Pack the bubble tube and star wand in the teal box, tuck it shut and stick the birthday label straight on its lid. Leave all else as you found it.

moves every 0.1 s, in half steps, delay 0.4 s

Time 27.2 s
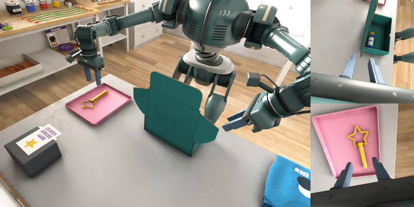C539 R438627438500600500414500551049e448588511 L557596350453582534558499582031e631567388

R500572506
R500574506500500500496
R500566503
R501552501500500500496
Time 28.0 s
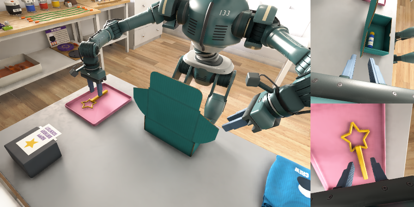C539 R438646439500600501414499551037e450594513 L557596351453582534558499582031e631567388

R500500500
hold
R500500500500500500496
hold
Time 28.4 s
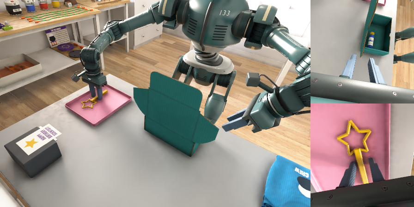C539 R439650439499600500414499551033e451594513 L557596351453582534558500582031e631567388

R500500500500500500496
hold
R500500500500500500496
hold
R500500500500500500496
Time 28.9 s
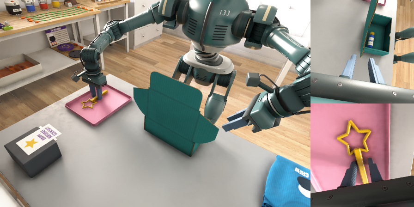C539 R439650439499600500414499551025e451594513 L557596351453582534558499582031e631567388

hold
R500500500500500500496
hold
R500500500500500500496
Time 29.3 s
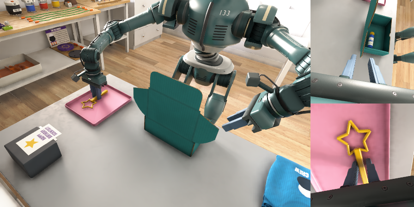C539 R439650439499600500414499551017e451594513 L557596351453582534558499582031e631567388

hold
R500496500
R500480500
R504460498500502500500
R517450494501506499500
R532450489501514499500
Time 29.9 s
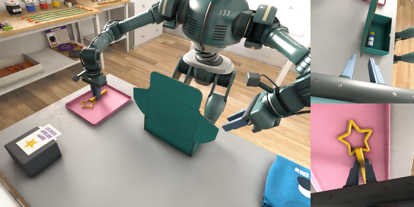C539 R439650439499600500414499551014e451594513 L557596350453582534558499582031e631567388

R556458479500522500500
R577468471500530500500
R594472465501538499500
R599472465501540499500
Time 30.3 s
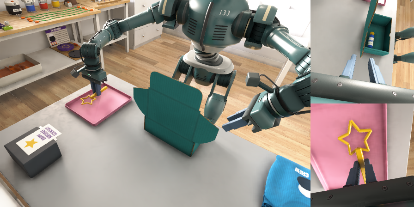C539 R441642439499600500416499554014e450592512 L557596351453582534558499582031e631567388

R599472465500540500500e513502449
R595474466500540500500e506480450
R594474468500538497500e503466448
R595474466500538497500e508468442
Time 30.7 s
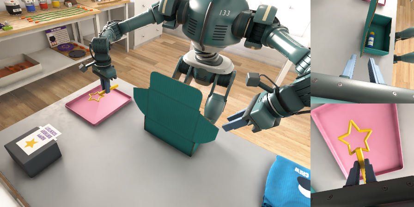C539 R457635433499600500430499572014e452595504 L557596351453582534558499582031e631567388

R597474465501540499500e515470434
R601474463501542499500e522470430
R598474463500540500500e526468431
R594476465500540500500e532460428
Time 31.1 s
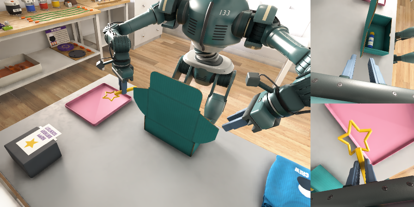C539 R477629426499600500453500588014e454590493 L557596351453582534558500582031e631567388

R591482462501540499500e539474432
R591488456501540499500e552490431
R593496451500540500500
R595500444499540501500
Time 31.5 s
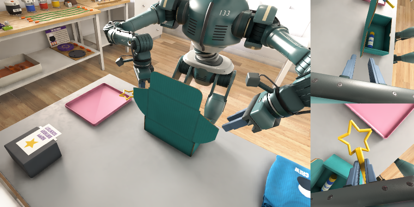C539 R498624418499600500480500598014e460583478 L557596350453582534558499582031e631567388

R592504444499540499500
R586504447499538499500
R579504451499536499500
R567502459500530500500
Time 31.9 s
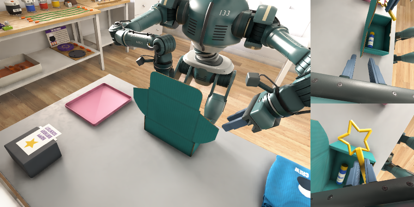C539 R517622408499600501509499600014e473581462 L557596351453582534558499582031e631567388

R540502475500518500500
R514500491
hold
hold
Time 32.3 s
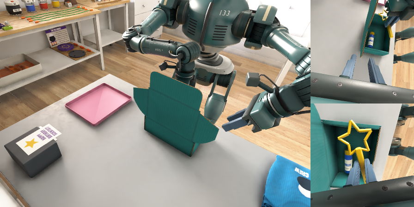C539 R535623398499600501535500594014e489582452 L557596350453582534558499582031e631567388

R501520499
R504540496e503512503
R506560497e504522504
R503566497e504528507
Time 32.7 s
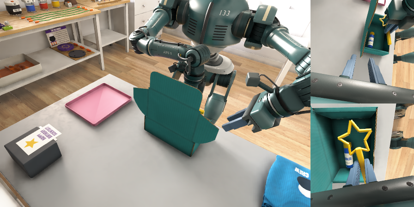C539 R538623396499600500540500592014e491581451 L557596351453582534558500582031e631567388

R501570499e506532508
R501566499
R500560500
R500552500
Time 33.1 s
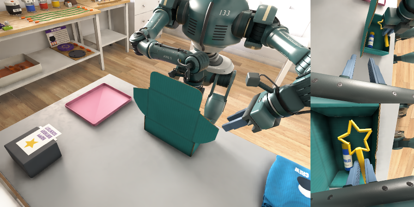C539 R539632395499600501539500592014e492586452 L557596351453582534558499582031e631567388

R500538500
R500524500499500499510
R500512500
hold
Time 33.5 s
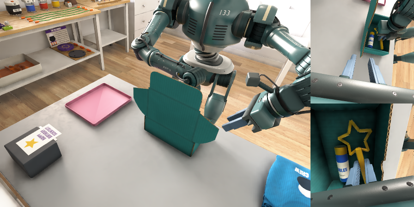C539 R539646395499600501539499592014e494592454 L557596350453582534558500582031e631567388

hold
hold
hold
R499468499
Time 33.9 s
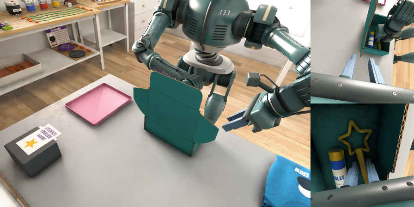C539 R539650395500600500539500592024e494593454 L557596351453582534558499582031e631567388

R497436497
R494408495e487454488
R491406497500496500500e486450489
R484416502497482497500
R478440509494468495500
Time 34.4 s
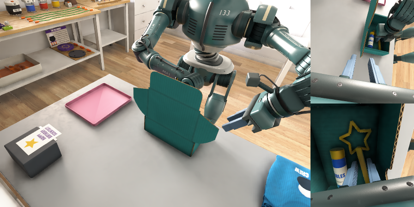C539 R539644395500600500539500592024e493591454 L557596350453582534558499582031e631567388

R469462515491458492500
R464476518488452489500
R461484521487448490500
R460484522486444492503
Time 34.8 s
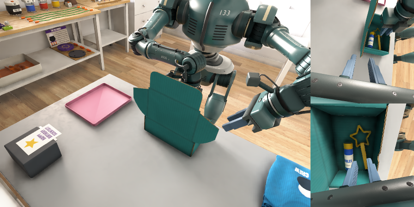C539 R536627395502600498528501596024e488583453 L557596351453582534558500582031e631567388

R458482521483442492500
R457482522481442491500e443498548
R460482522481446493500
R461482521480448495500
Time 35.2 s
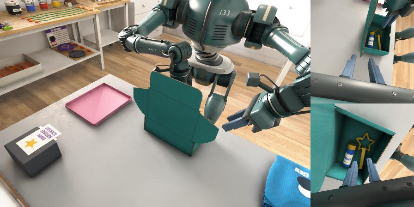C539 R528623399511599491492510599026e476583461 L557596351453582534558499582031e631567388

R464482521479448496500
R461482521477448498500
R458480521474446498500
R457482522474446498500
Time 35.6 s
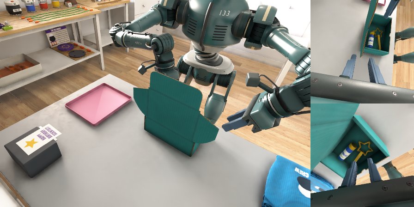C539 R520619404521597484455524586027e465583471 L557596351453582534558499582031e631567388

R460482522473446499500
R460480522472448501503
R458480521469450501500
R461482521470452502500
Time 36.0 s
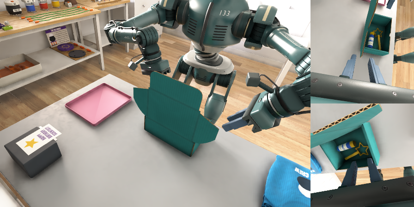C539 R511615408530593478427538557027e457584482 L557596351453582534558500582031e631567388

R461482521469452504500e479496554
R460482522466452504500
R457480522463452504500
R458480518463452507500
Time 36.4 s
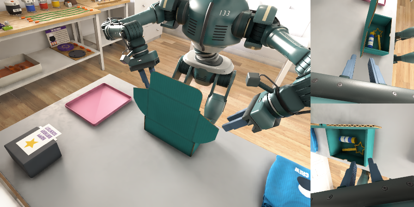C539 R502611413539587471413545519030e452585493 L557596351453582534558499582031e631567388

R462484508463456507500
R466488495463458507500
R468492478462458508500
R469494463459458511500
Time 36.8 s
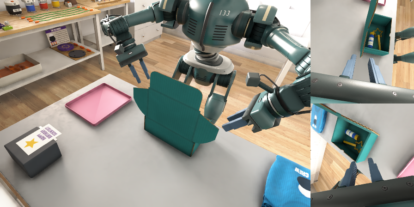C539 R494607417548581466412542477030e449585505 L557596351453582534558500582031e631567388

R473496455458458510500
R473496455458460510500
R475498460461466510500
R479498467466474509500
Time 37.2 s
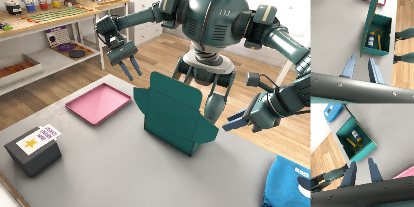C539 R487605413555573461423526442030e449587506 L557596351453582534558500582031e631567388

R487498479480484506500
R496498493492494503500
hold
hold
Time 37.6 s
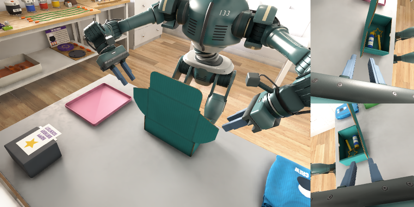C539 R482604405562566457440503420030e452590500 L557596350453582534558500582031e631567388

R507516493 L490514505
R517530485 L481530512
R524534481 L475540515
R524528481e507508487 L475538515
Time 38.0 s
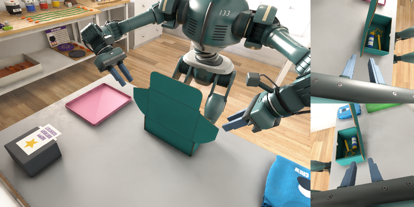C539 R482604404562565456442499418030e452591500 L557596351453582534558500582031e631567388

R525526482e507506487 L479534513
R524526484 L482532513
R524524484 L483530512
R521524484 L482530513
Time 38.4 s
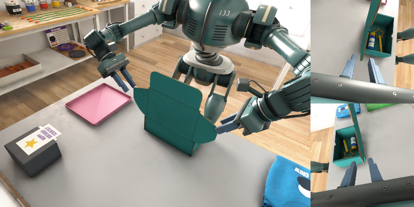C539 R486610401562565456442500418030e454593497 L553603353453582534558499582031e630571388

R518520487 L485526510
R515516490 L489522509
R510510493 L493512504
L497504503
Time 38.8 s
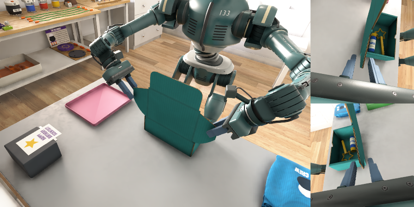C539 R490615397562565456442500418030e455595495 L549610356453582534558499582031e630574389

hold
hold
R500498500500500500497 L500500500500500500497
hold
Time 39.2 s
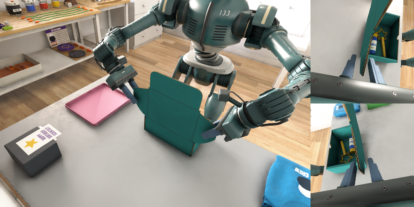C539 R493618396562565456442500418030e457596493 L548613357453582534558499582031e629576389

R500500500500500500497
R500500500500500500497 L500500500500500500497
R500500500500500500497
R500500500500500500497 L500498500500500500497
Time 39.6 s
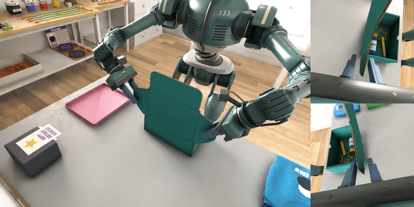C539 R493617396562565456442500418027e457596493 L548613357453582534558499582028e629576389

R500500500500500500497 Le501492499
R500500500500500500497 L500500500500500500497
R500500500500500500497
R500500500500500500497 L500500500500500500497
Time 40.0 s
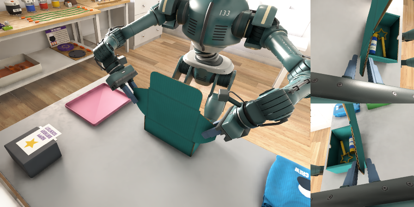C539 R493617396562565456442500418021e457596493 L548613357453582534558499582022e629576389

R500500500500500500497
R500500500500500500497 L500500500500500500497
R500500500500500500497
L500500500500500500497
